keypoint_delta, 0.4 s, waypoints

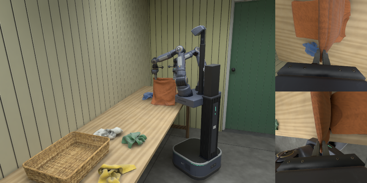R 401 520 2260, -22 91 -35, 34 41 85, 7. L 194 519 2341, 5 98 20, -40 21 -89, 8. Base. Camera 1612, -1 28 96, 100 5 0

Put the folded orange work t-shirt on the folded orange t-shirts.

R553594623489489489484489480 L569587645460496450456511443 B500500500
